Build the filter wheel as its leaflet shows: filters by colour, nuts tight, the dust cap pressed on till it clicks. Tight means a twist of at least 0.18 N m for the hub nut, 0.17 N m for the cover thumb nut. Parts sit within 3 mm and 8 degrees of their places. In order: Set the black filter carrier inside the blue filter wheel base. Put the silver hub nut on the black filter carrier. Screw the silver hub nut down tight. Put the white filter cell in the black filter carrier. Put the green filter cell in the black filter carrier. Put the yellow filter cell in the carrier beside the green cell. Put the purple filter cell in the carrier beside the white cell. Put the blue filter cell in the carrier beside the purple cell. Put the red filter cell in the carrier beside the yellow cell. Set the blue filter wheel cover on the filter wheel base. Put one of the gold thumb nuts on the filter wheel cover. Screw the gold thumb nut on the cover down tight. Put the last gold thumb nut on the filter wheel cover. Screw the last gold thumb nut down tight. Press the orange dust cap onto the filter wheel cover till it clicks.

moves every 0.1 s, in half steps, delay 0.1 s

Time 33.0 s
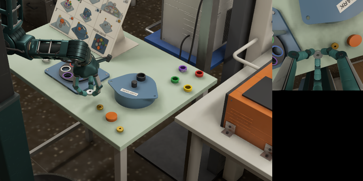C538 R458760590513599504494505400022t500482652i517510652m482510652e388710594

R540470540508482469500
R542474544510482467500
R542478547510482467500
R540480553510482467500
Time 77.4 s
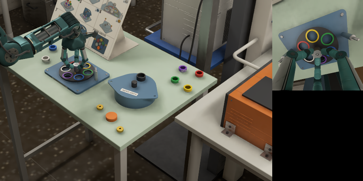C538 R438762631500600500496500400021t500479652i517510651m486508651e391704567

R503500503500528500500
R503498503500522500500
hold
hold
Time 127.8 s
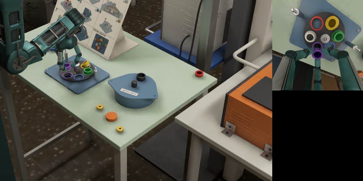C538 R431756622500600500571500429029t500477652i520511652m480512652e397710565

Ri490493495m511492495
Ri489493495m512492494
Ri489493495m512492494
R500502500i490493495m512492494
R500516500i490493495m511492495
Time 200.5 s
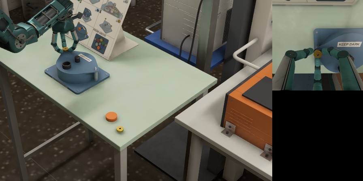C538 R426755652500600499547499412029t500478651i520512651m480511652e398696583

R500500500500384502500t500503501i498499501m504498500
R500498500500388500500
R498498500500422502500t500505500i496498500m504498500
R500498500500466502500i496498500
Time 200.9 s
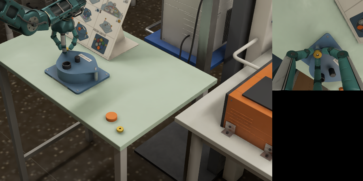C538 R426755652500600500596500473025t500480653i519511652m483510652e406685594

Rt500502499i497498499m503498499
Rt500506497i493496496m508495496
R500500500t500508496i491495495m511494494
Rt500507497m509494495
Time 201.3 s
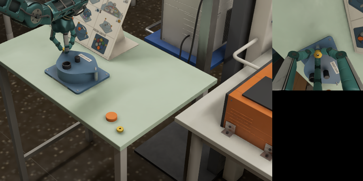C538 R426755651500600500598500479020t500482652i517510652m484509652e406684595

R500500500500518500500
R502500500500560500500m509494495
R502500500500598498500
R500498500500614498500t500507497i491495496m511494495
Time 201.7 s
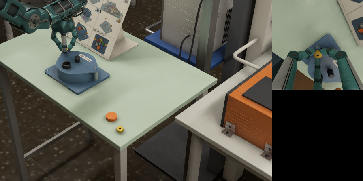C538 R426756652500600499583500444020t500482652i516509651m484509652e402691589

R500498500500616500500t500509496i490494495m512493494
R500500500500616500500t500510495i488493493m513492492
R500500500500614498500m514492492
R500498498500612498500
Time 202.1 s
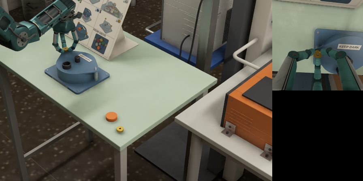C538 R426756652500600499515499401019t500483651i516509651m485509652e393700579

R500498500502598498500t500507497i492495496m509494495
R500498500502558498500t500502499i498499499m502499499
Rt500499500i501500500m499500500
Rt500498500i501501500m499501500
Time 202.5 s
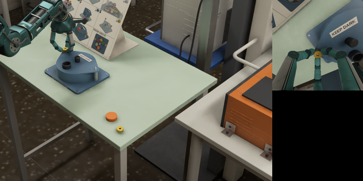C538 R426755652500600500470500405022t500482652i517510652m483510652e389702577

R498500500500486500500t500498500i501501500m499501500
R498500500498446502500t500498500i502501500m498501500
R498500498498410502500t500495500i504502500m496502500
R502500500500390500500t500495500i504502500m496502500
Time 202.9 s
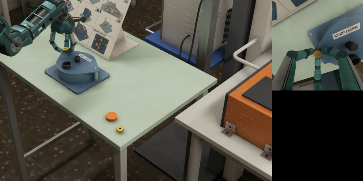C538 R425755651500600499503499400027t500478652i519511652m481511652e392701578

R502502500502386500500m497502500
R502500500502384502500t500498501i502501501
R500500500500384502500t500502501i498499501m503499501
R502498500500384502500t500504500m504498500
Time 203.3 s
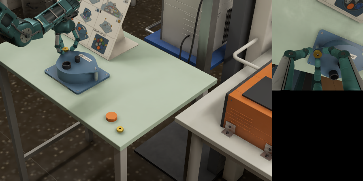C538 R426756651501600500576499435034t500475653i522513652m478512652e401693586

R500498500500396502500t500505500i496498500
R500498500500436502500t500505500i495497500m505497500
R498500500500476500500t500505500i495497500
Rt500503499i495497498m505497498
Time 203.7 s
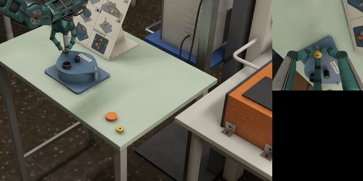C538 R426755652500600500598500479023t500481653i517510653m483510653e406684595

R500498500500512500500t500507497i491495495m510494495
R502500500500552500500t500505497i492496495m508495495
R502500500500592500500t500504498i494496497m507496497
R500498500500612500500t500504498
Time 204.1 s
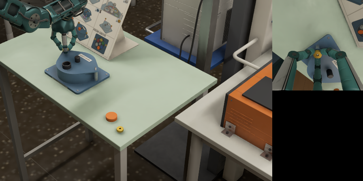C538 R426756652500600499585500448020t500481652i516509652m484509652e403690589

R498498500500616500500t500507497i492495496m510494495
R498500500500616500500t500509496i489494494m512493493
R500500500500614498500t500510495i488493493m513492492
R500498500500612498500m512493493
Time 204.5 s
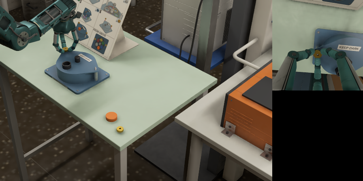C538 R426756651499600499529499404019t500482652i516509652m485509652e396698581

R498498500500604498500t500507497i491495496m509494495
R500498500502566498500t500502499i497498499m503498499
R500498500502526500500t500499500i501500500m499500500
R500498500500504500500t500498500i501501500
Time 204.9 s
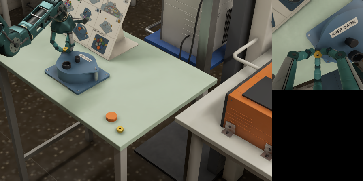C538 R426755652500600500470500405021t500481652i516509652m483510652e389702577

R500500500498492500500t500498500i502501500m499501500
R498500500498454500500t500497500m499501500
R498500500500416500500t500495501i504502500m495503500
R500500500500392500500i504502500
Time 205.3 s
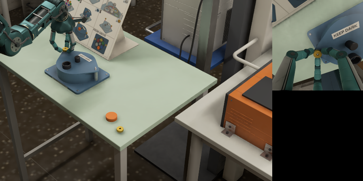C538 R426755652500600499499499400027t500478652i519511652m481511652e391701578

R502500500500386502500t500497500
R502500500502384502500t500498500i502501500
R502500500502384502500t500503500i499499500m502499500
R500500500500384502500t500504500i497498500m504497500
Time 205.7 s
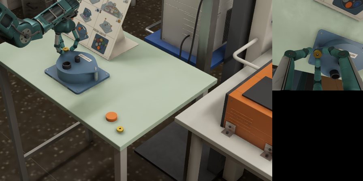C538 R426756651500600500573500432034t500475652i522512652m478513652e400694586

R500498500500390502500t500505500
R498498500500426502500t500505500i496498500m504497500
R500498500500470500500t500504500i496498500m504498500
hold
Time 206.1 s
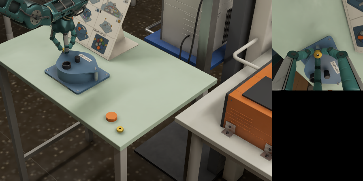C538 R426755652500600500598500479023t500481653i518510652m483510653e406684595

R500498500500506500500t500505498i494497498m507496497
R500500500500542500500t500510495i488493493m513492492
R502502500500586500500t500508496i490494494m511494494
R500500500500610500500t500506497i493496496m508495495
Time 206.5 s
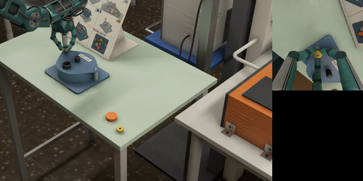C538 R426756652500600500587500451019t500482652i516509651m484509652e403690590

R500498500500616500500t500507497i493496496m509495495
R500498500500616500500t500509496i490494495m511493494
R500500498500616498500t500511495i488493494m513492493
R498500498500614498500m514492493
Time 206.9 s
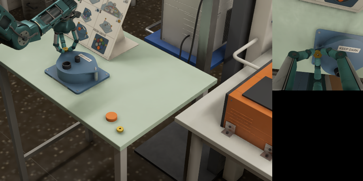C538 R426756652500600499523499403019t500482652i516509651m484509652e394699580

R498498500500608498500t500509496i490494495m512493494
R498498500502574500500t500504498i496497498m505497498
R500498500502532500500t500499500i501500500m499500500
Rm499501500
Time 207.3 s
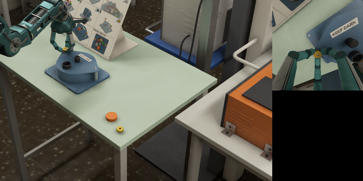C538 R426755652499600501470500405021t500482652i516510652m484509652e389702577

R498500500498496500500t500498500i501501500m498501500
R498500500498464500500t500498500i502501500
R498500500498422500500t500495500i504502500m496502500
R502500498500396500500t500495500i505503500
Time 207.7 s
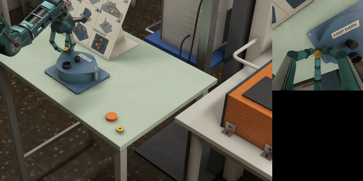C538 R425755651500600499495499400027t500479652i519511652m481511652e391701578

R502500500502386500500m496502500
R502500500502384502500t500498500i502501500
R502500500500384502500t500500501m501500500
R500500500500384502500t500504500i497498500m504498500
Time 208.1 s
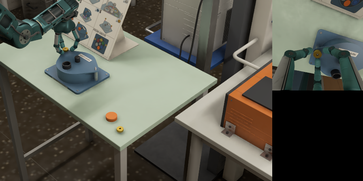C538 R426756651500600500570499429035t500475652i522513652m478513652e400694585

R500498500500386502500
R498498502500418502500t500505500m504498500
R498498502500462502500t500505500i497498500m504498500
Ri497498500
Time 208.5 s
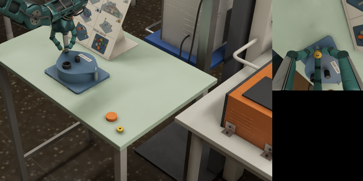C538 R425756652499600500598500479025t500480652i519511652m482510653e406684595

R502498498i497498501m499500500
Ri499499500m501499499
R502500500500534498500t500504498i496498498m506496497
R502502500500578498500t500506498i495497497m508496497
